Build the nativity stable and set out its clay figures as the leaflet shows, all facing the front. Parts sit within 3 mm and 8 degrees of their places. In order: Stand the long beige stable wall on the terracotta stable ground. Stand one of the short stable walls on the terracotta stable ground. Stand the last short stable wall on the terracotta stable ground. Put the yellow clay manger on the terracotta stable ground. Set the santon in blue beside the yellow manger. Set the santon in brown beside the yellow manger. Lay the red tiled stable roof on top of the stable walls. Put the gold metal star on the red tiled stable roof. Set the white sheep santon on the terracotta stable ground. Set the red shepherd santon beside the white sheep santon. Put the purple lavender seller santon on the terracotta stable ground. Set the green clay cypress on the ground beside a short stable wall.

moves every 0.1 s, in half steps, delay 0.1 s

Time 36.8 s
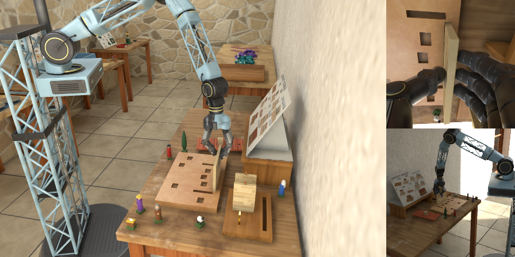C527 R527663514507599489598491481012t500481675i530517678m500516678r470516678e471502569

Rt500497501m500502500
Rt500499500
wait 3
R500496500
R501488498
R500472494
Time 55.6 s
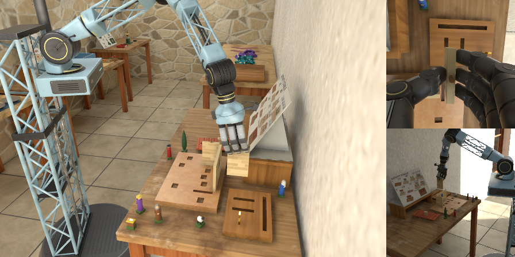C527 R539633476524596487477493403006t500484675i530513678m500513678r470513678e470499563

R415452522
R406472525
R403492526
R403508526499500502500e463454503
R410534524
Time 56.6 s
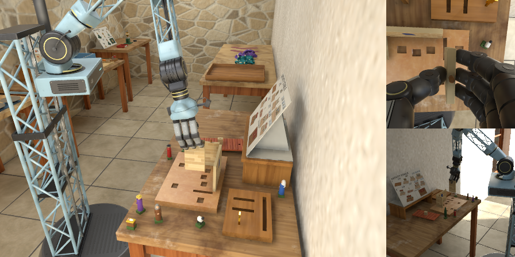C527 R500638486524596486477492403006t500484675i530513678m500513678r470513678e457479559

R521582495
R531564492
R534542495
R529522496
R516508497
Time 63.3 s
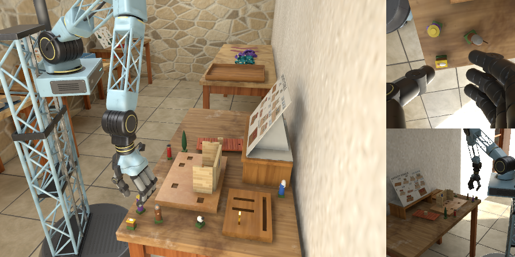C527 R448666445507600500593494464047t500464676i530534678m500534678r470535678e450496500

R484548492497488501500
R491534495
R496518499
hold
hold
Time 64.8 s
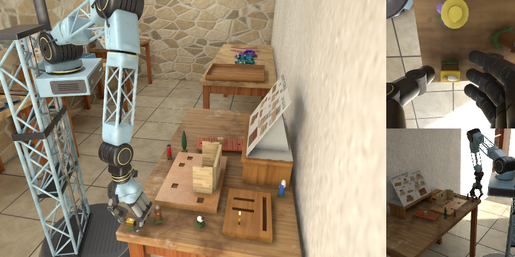C527 R443690442506600499596494473047t500464676i530534678m500534678r470535678e446513482

hold
R499500502t500502500i500498500m500498500r500498500
Rt500505500i500494500m500494500r500494500
Rt500509500i500491500m500491500r500491500
Rt500511500i500489500m500489500r500489500
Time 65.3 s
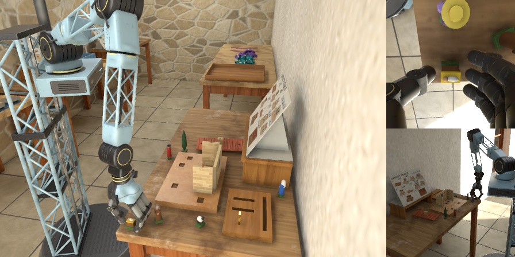C527 R443691442506600499596494473039t500467676i530530678m500530678r470530678e446513481

Rt500501500i500499500m500499500r500499500
Rt500505499i500497499m500497499r500497499
Rt500502500i500498500m500498500r500497500
Rt500505500i500495500m500495500r500495500
Rt500504500i500496500m500496500r500496500
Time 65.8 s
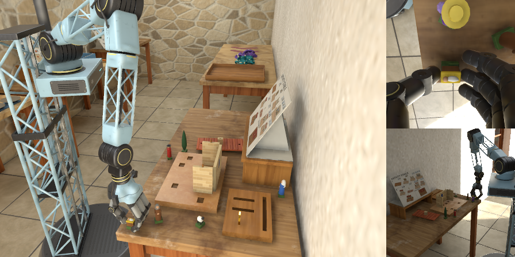C527 R443691442506600499596493473027t500474676i530523678m500524678r470523678e446513481

Rt500501500i500500499m500499500r500500499
Rt500505498i500499499m500498499r500499499
Rt500508497i500498499m500496498r500498499
hold
Rt500508497i500496499m500493498r500496499
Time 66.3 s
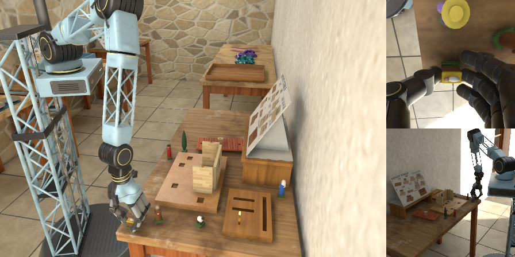C527 R443691442506600499596493473024t500477675i530521677m500524678r470521677e446513481

Rt500506498m500492498
hold
Rm500491498
R500496500
R503480503500502500500
R509460510500504500500
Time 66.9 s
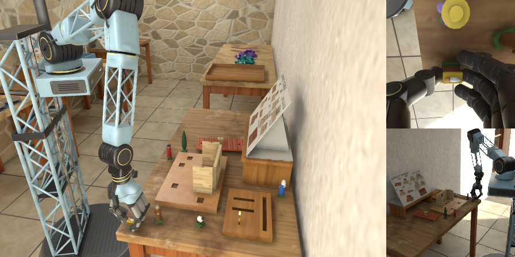C527 R443690442506600499596493473023t500478675i530518676m500525678r470518676e446513482

R518442520500512500500
R526430529500520500500
R533422538500526500500e527440583
R537418544500530500500e530440597
R544420548500534500500e527444604
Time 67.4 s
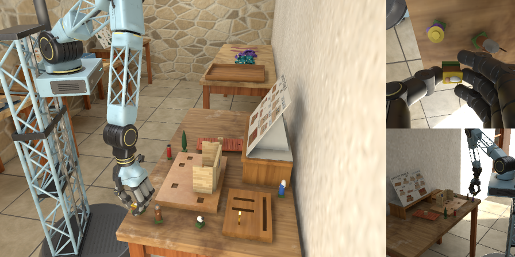C527 R449672449507600497590493457023t500478675i530518676m500525678r470518676e451496501

R549424552500536500500e525450610
R553436558500536500500e528462615
R557450564497536501500
R562468568497536501500
R565480571500536500500
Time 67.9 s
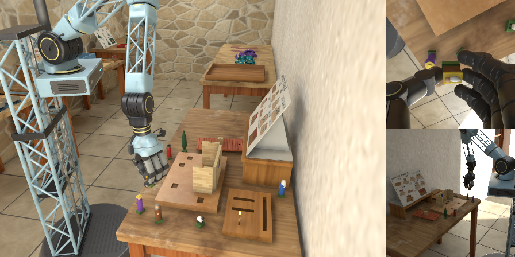C527 R463655464506600494570491429023t500478675i530518676m500525678r470518676e458487530

R563492570500536500500
R563498570498536499500
R565500571498536499500e531526607
R565500571498536499500e529532611
R567500572497536501500e520532606
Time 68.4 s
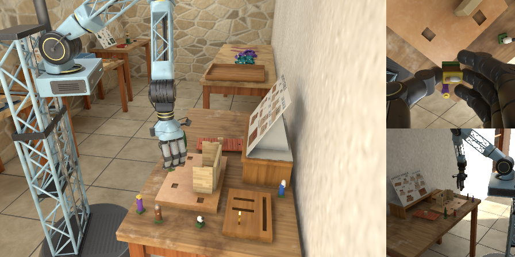C527 R479653481504600492545491411023t500478675i530518676m500525678r470518676e464490552

R566502574499536502500e515534604
R566502574500536500500t500505499m500490497e513540603
R568506574498536499500
R565522571498536499500
R559544565498534499500
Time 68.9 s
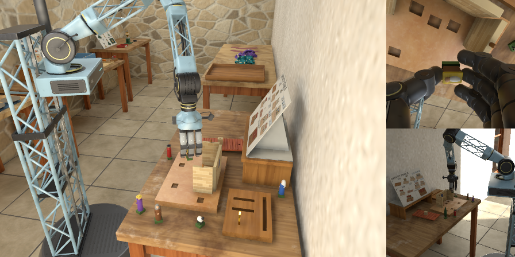C527 R499654504500600490509490401023t500477675i530518676m500524678r470518676e469503585

R540572542498532499500
R520590520498530499500e530586517
R505590504501526498500e529576498
R500576500501520498500e523560489
R498556499e516540487
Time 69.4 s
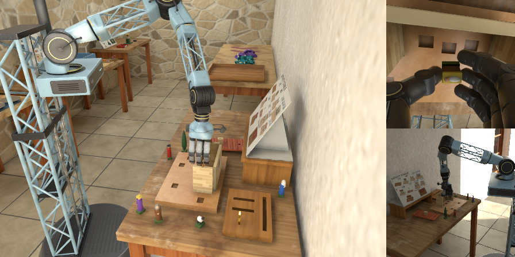C527 R507673511496599489484489402023t500477675i530518676m500524678r470518676e475521591

R500540500e510528489
R498522499
hold
hold
hold
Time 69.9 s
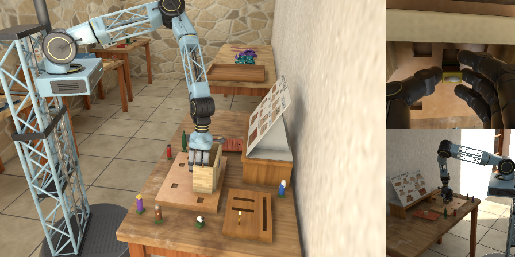C527 R507682511497599490479489403023t500477675i530518676m500524678r470518676e477528589

R510500495503500499500
R520502492
R521502491503502499500
R515500493503502499500
R508500495
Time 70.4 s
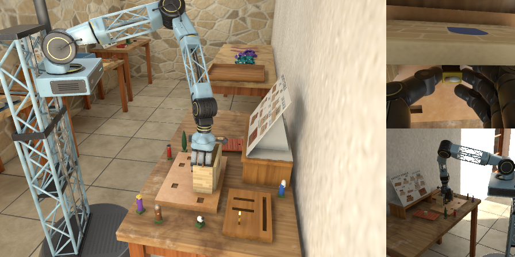C527 R510682510497600491478491403023t500477675i530518676m500524678r470518676e478529586

hold
hold
hold
hold
hold
R499500502
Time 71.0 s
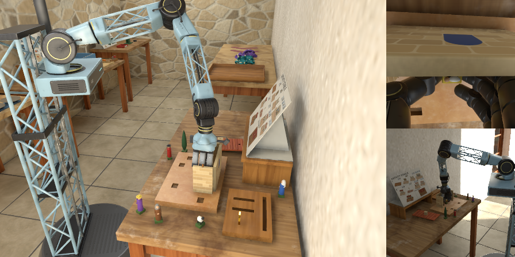C527 R511682510498600492478492403023t500477675i530518676m500524678r470518676e478529586

R499504502
R500508500
R500510500
R500510500
R500510500
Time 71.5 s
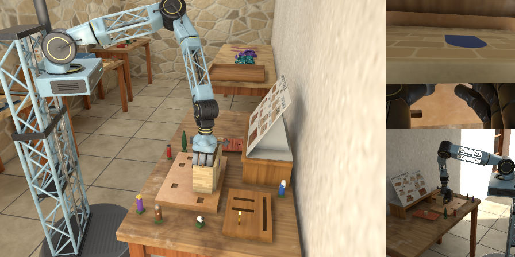C527 R511684510497600492478492403023t500477675i530518676m500524678r470518676e479530586

R500512500
R500512500
R500510500
R500508500
R500510500
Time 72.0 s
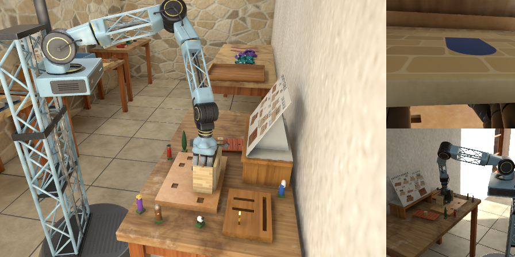C527 R511687510498600492478492403023t500477675i530518676m500524678r470518676e479532585

R500500500
hold
hold
hold
hold
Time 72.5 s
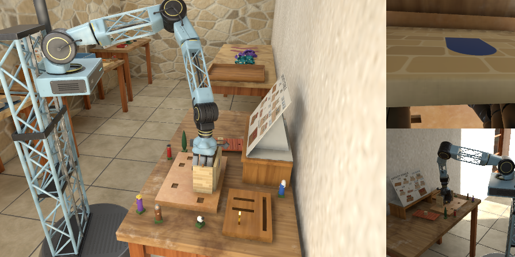C527 R511687510498600492478492403023t500477675i530518676m500524678r470518676e479532584

hold
Rt500503499m500494498
Rt500501500m500499500
Rt500499500i500501500m500501500r500501500
hold
R500500500t500498500i500502500m500501500r500502500
Rt500498500i500502500r500502500
Rt500495500i500505500m500504499r500505500
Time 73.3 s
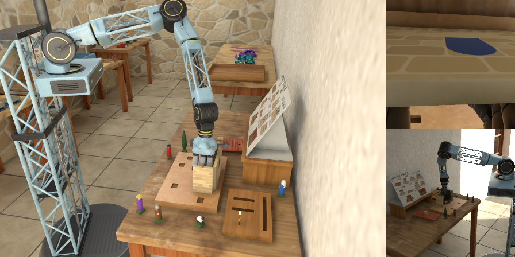C527 R511687510498600492478492403027t500476675i530519676m500527679r470519676e479532585

Rt500491500i500508501m500506499r500508501
Rt500490500i500508501m500504499r500509501
Rt500490501i500507501m500501500r500507501
Rt500492501i500504501r500504501
hold
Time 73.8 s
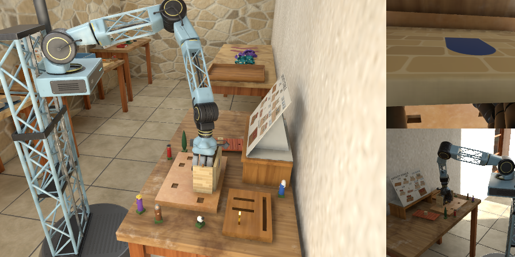C527 R511687510498600492478492403040t500467675i530528677m500531678r470528677e479532585

hold
Rt500497501i500501500
hold
Rt500498501
R500498500t500499501
R500490500
R500478500t500501501
R500458500t500503500
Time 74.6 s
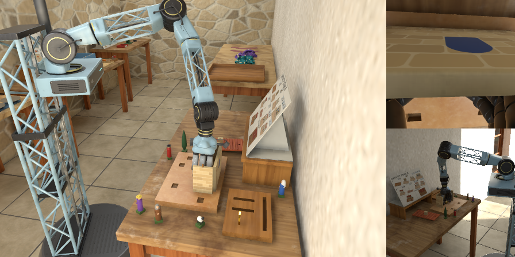C527 R511685510498600492479492403043t500464676i530530678m500530678r470530678e479531585

R500440500500496500500
R500422500500488500500t500503499e479442516
R500408500500482500500e474432518
R500398500500478500500i500499500m500499500e469426514
R501394498502476501500t500501500e467424509
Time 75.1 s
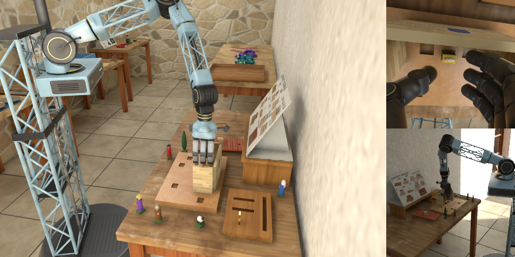C527 R511663510500600492490492401039t500467676i530530678m500530678r470530678e473513588

R502396494501474503500
R513406483501472503500
R530426464499472502500
R547452449501472498500
R556480448504476489500
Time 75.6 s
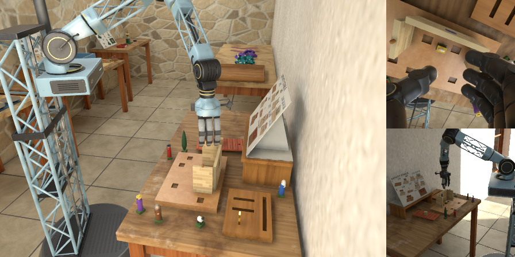C527 R517640503502600492516492402038t500468676i530529678m500529678r470530678e467499584

R555496454506478479500e503480418
R553500460509480471500e497474409
R552500464510482467500
R551502466512482468500
R551502466514482469500
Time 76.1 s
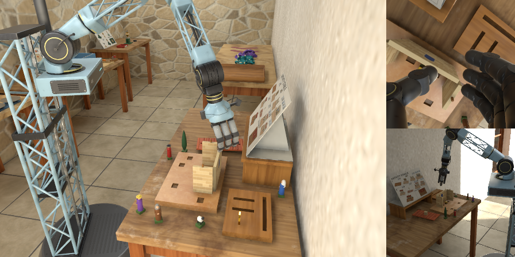C527 R531640494523597501532493405038t500468676i530529678m500529678r470530678e467494565

R551504466514482469500
R553508466514482469500
R554514464516482470500e500532396
R552524464518484468500e504548397
R551536466521490467500
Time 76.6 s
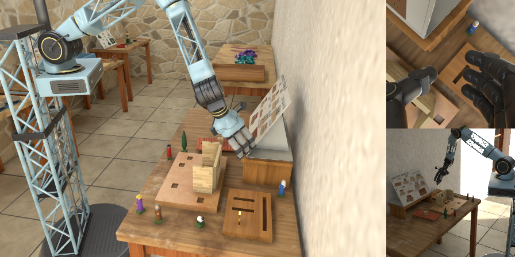C527 R547643484548585521547494412038t500468676i530529678m500529678r470530678e466499531

R549548467521494467500
R544560467521498467500
R541570470521500467500
R538576473521502467500
R537578480518502468500e499622423
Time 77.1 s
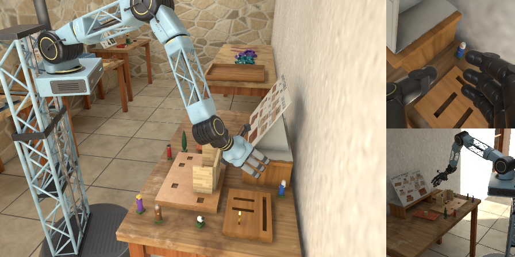C527 R559656476567566535549496413038t500468676i530529678m500529678r470530678e467518510

R538572489516502474500e500620442
R539562498512502479500e499602463
R535546504
R525530507
R514514509
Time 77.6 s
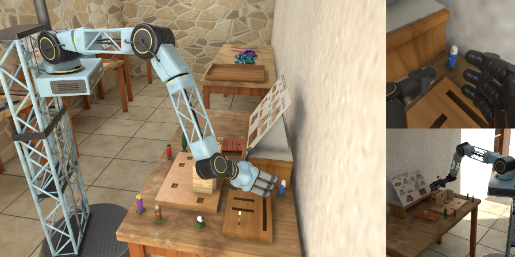C527 R569672474576550541549497413038t500468676i530529678m500529678r470530678e467545497

hold
hold
R500500500
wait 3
R500502500
hold
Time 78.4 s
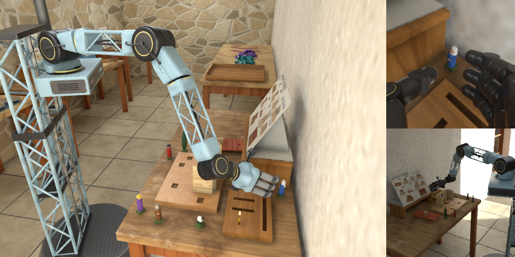C527 R570673475577550540548497412038t500468676i530529678m500529678r470530678e467547497

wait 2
Ri500501500m500501500r500501501
Rt500490503i500511503m500511503r500517504
Rt500469507i500531506m500531506r500543503
Rt500450503i500542504m500542504r500578488
Rt500451498i500543499m500541499r500570482
Rt500463493i500535494m500535494r500547481
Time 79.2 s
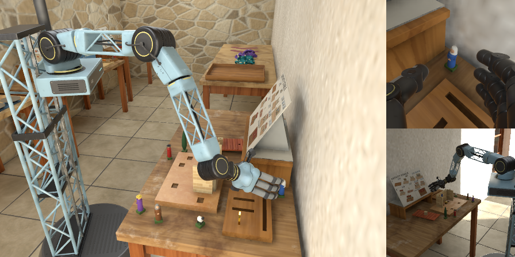C527 R570673475577550540548497412104t500436682i530562684m500562684r470585679e467547497

Rt500482495r500520488
Rt500491498i500511497r500512491
Rt500496499r500509493
Rt500499499i500498500m500498500r500507494
Rt500504499i500493500m500494500
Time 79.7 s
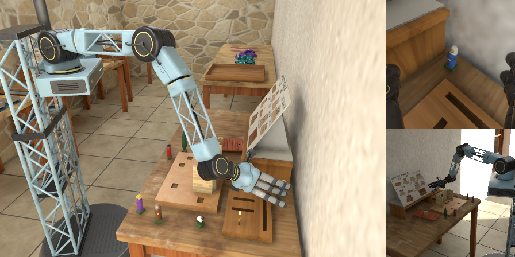C527 R570673475577550540548497412152t500409677i530590678m500590678r470622659e467547497

Rt500507499i500490500m500491500
Rt500509499i500490499m500490499
Rt500510499i500490499m500490499
Rt500509500i500490500m500490500
Rt500508500i500490500m500489500
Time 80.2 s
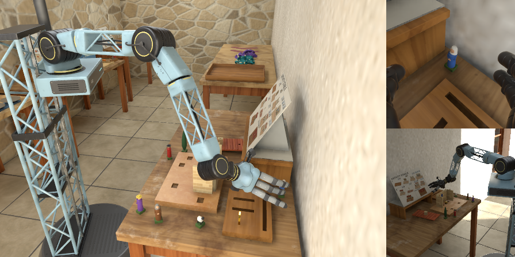C527 R570673475577550540548497412132t500420676i530575678m500575678r470624657e467547497

Rt500507500i500489500m500489500
Rt500507499i500488500m500488500
Rt500507499i500488500m500489500
Rt500508499i500488500m500488500
Rt500508500i500488500m500488500
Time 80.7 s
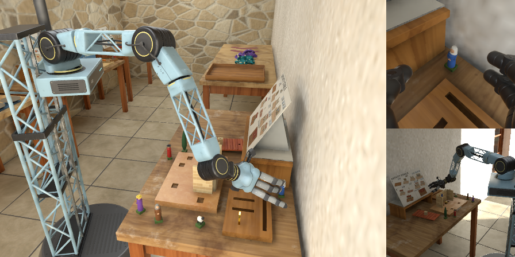C527 R570673475577550540548497412105t500431676i530559678m500559678r470624657e467547497

Rt500509500i500488500m500488500
Rt500510500i500488500m500488500
Rt500511500i500488500m500488500
Rt500511500i500488500m500488500
Rt500510500i500488500m500488500
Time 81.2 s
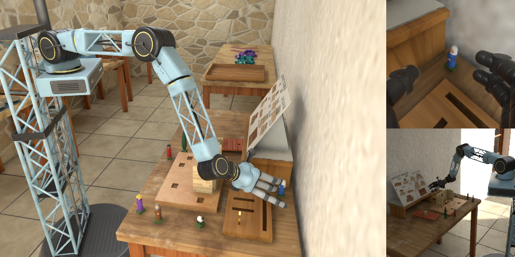C527 R570673475577550540548497412075t500443676i530541678m500541678r470624657e467547497

Rt500510500i500490500m500490500
Rt500511500i500495500m500495500
Rt500512500i500497500m500496500
Rt500512500m500498500
Rt500512500
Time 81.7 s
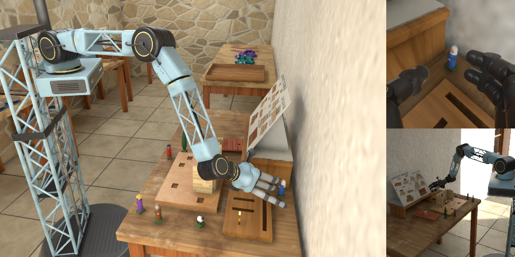C527 R570673475577550540548497412049t500458676i530530678m500530678r470624657e467547497

Rt500501500i500497500m500498500r500499501
Rt500503499i500495499m500496499r500496504
Rt500502500i500500501m500501500r500501500
Rt500502500i500501500m500500501r500501499
Rt500505500i500499500m500498500r500498501
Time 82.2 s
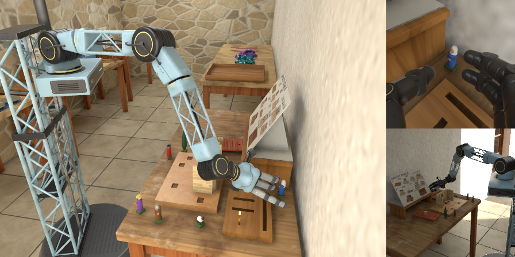C527 R570673475577550540548497412040t500465676i530528678m500528677r470624658e467547497

Rt500501500i500501500m500501500r500500499
Rm500501500
R501500503t500501500i500502500r500503497
hold
R503500503
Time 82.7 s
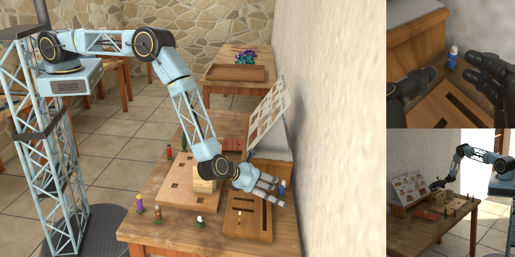C527 R570673475577550540548497412038t500467676i530529678m500529678r470618663e467548497

R504502501500502500500r500504497
R504502501
R503502503500502500500
R503502503500504500500r500505496
R504502506500504500500r500505496
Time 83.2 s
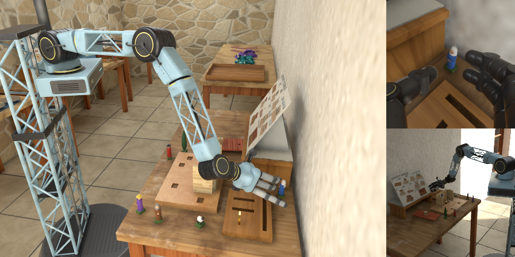C527 R571674476578550539547497412038t500468676i530529678m500529678r470620661e468548498

R506502507500504500500
R507504505500504500500
R507506505500506500500r500502498
R506506507500506500500
R508504507500508500500
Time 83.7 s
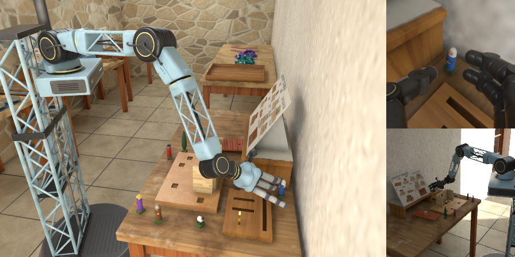C527 R573675477579550536542497410038t500468676i530529678m500529678r470623659e468548499

R508504507499508502500
R510506508499508502500r500503497
R510506508500508500500
R509506510500508500500
R509504510500506500500
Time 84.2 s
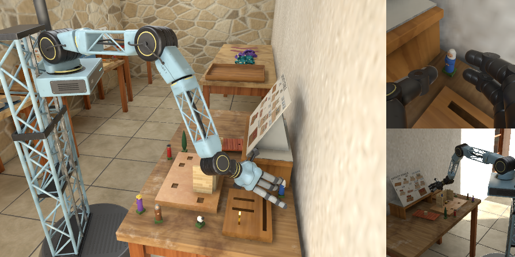C527 R575677479581550530536497407038t500468676i530529678m500529678r470623659e469547501

R510504508499506502500
R509506505499508502500
R509506505500508500500
R506506507498506499500
R506504507498504499500
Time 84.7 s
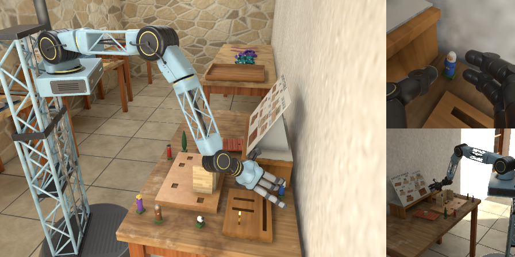C527 R578678480583551524530497405038t500468676i530529678m500529678r470622659e471547503

R506502507500504500500
R507502505500504500500
R505502504
R503502503500502500500
hold
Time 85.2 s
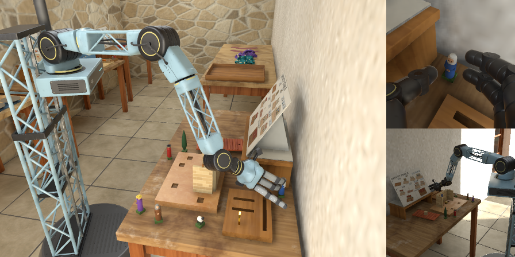C527 R579679481583551522527497404038t500468676i530529678m500529678r470622659e471547504

R502500501
hold
hold
hold
R504504501
R511510504
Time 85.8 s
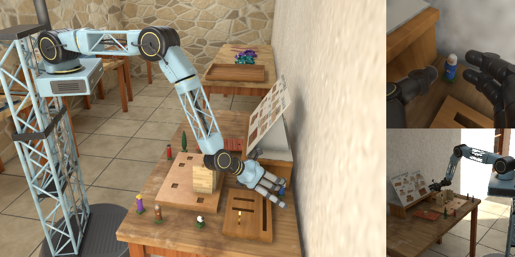C527 R580679482584551521527497404038t500468676i530529678m500529678r470622659e471548504

R517516506
R521516506
R524514505
R522514504
R519512505
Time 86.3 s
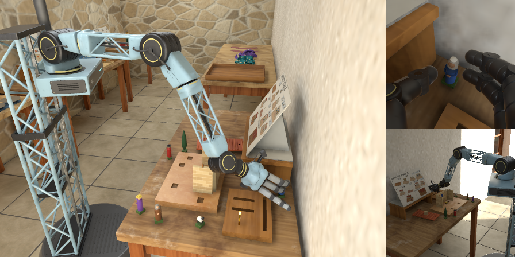C527 R585683483583551522527497404038t500468676i530529678m500529678r470622659e472555506

R516510504
R509506503
R506502502
R504500501
hold
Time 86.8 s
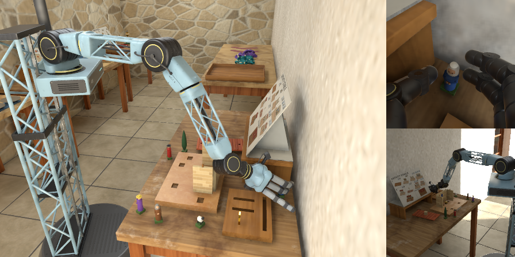C527 R589685484583551522527497404038t500468676i530529678m500529678r470622659e473558506

R500500500
Rt500501500i500498500m500498500r500502498
Rt500505500i500495500m500495500
Rt500508500i500492500m500491500
Rt500511500i500490500m500489500
Rt500510500i500495500m500495500
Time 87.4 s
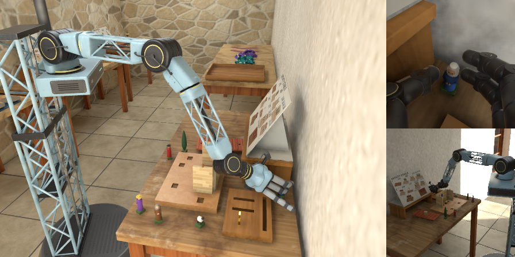C527 R589685484584551521527497404024t500474676i530523678m500522678r470621660e473558506

Rt500504500i500495500m500495500
Rt500499500i500499500m500499500
Rt500502499i500497499m500495498r500502498
Rt500506497i500495498m500493497r500498501
Rt500509497i500494498m500491497r500494505
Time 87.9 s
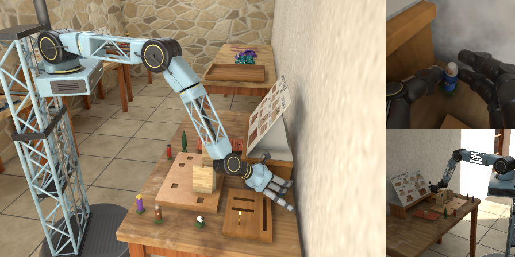C527 R589685484584551521527497404018t500477676i530518678m500519678r470621661e473558506

Rr500493506
Ri500497499r500494504
Rt500507498m500491497r500495504
Ri500498500m500490497r500495503
Rr500494504
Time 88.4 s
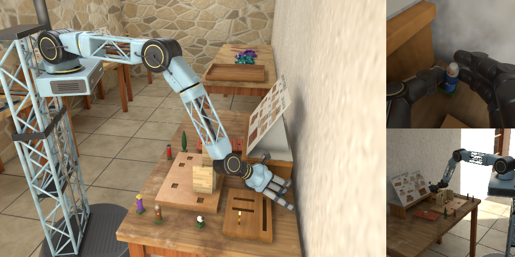C527 R589685484584551521527497404016t500480675i530513676m500519678r470610669e473558506

R498498499t500507498i500499500
R496490494m500489497r500495503
R492480488
R483466483e497464497
R475452482e496444500
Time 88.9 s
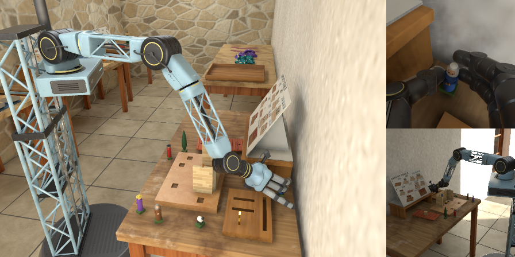C527 R587682482584551521526497404016t500480675i530512676m500519679r470603673e472556506

R466436487t500508498i500499500m500488496r500498501e493426497
R459424495
R450416507
R447410521500500500500
R444410530t500507497m500489496r500498501
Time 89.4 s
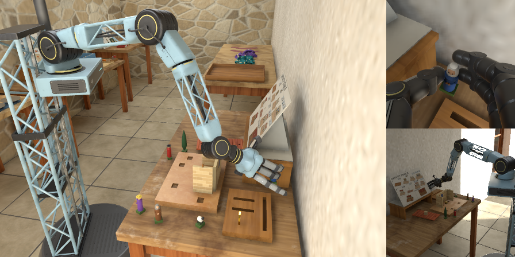C527 R576663481584550521526496403016t500480676i530511676m500519679r470602674e470535505

R442414536501500503500t500506498i500501500m500490497
R434424540501502503500
R428434546r500498500
R417452550t500505498m500489496
R411470555500500500500r500498501
